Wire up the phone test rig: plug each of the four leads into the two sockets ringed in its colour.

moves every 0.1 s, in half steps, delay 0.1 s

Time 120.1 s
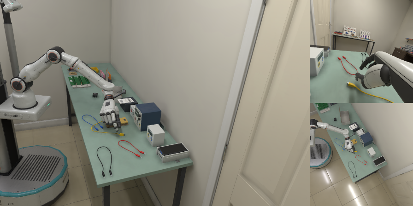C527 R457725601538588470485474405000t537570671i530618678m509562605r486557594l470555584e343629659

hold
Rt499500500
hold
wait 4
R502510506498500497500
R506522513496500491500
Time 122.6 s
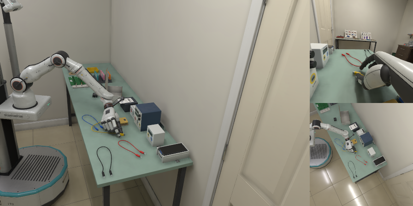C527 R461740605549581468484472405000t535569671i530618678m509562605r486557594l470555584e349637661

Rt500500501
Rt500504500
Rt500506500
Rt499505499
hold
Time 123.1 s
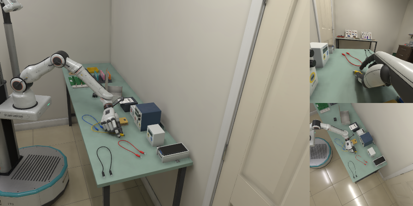C527 R461741605549581468485472405000t537574670i530618678m509562605r486557594l470555584e349636660

Rt499497500i500488500
Rt499493501i502492502
Rt499489502i503492502
Rt499487503i502492501
Rt499488503i500492501
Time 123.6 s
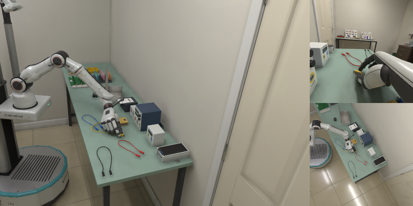C527 R460741604549581468485472405000t536571669i532609680m509562605r486557594l470555584e349636660

Rt499492504i499492501
Rt499497504i499492501
Rt499502503i500492500
Rt498505502i499490499
Rt498505501i499489499
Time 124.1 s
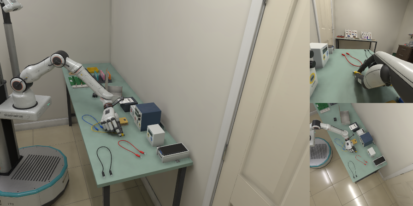C527 R460740605549581468485472405000t537570672i531596681m509562605r486557594l470555584e349636660

Rt497504500
Rt497503498i500489498
Rt496502497i499486497
hold
R497500499i499488498
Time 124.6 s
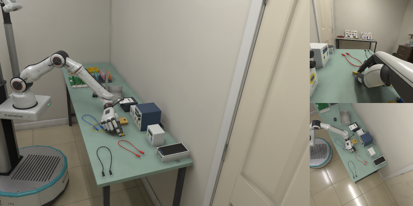C527 R461740604549581468485472405000t536570672i531594682m509562605r486557594l470555584e349636660

R497496499t498504498
Rt499504497
Rt500504497i499491498
Rt501505497
R498498501t502505497i500492498
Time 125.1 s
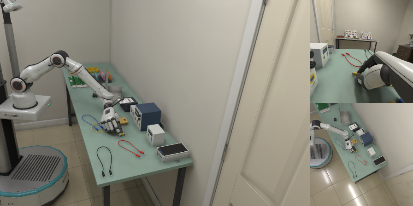C527 R461740604549581468485472405000t536568671i531591682m509562605r486557594l470555584e349636660

Rt501504497
hold
hold
Rt497523489
Rt496527487
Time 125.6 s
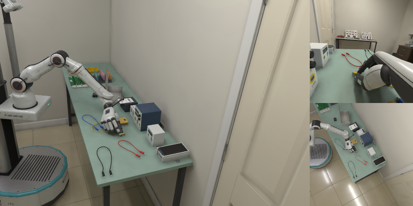C527 R460740604549581468485472405000t537567670i531590681m509562605r486557594l470555584e349636660

Rt496524488
Rt499517491i499485497
Rt502512493
Rt504511494
hold
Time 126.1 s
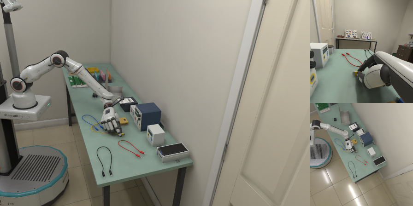C527 R460740604549581468485472405000t535577667i532598682m509562605r486557594l470555584e349636660

hold
hold
hold
R499494498504500499500
R499488498507500500500
